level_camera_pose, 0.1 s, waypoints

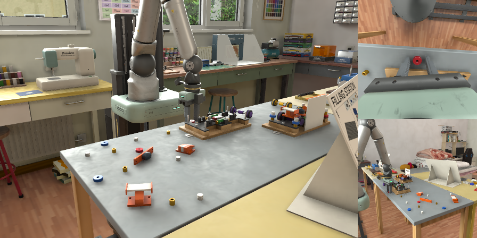R 53 360 1098, 0 100 0, 70 0 71, 41. Camera 373, 0 31 95, 100 0 0
R513590525500600500570500571041

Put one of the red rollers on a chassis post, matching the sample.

R513590525500600500571500570041
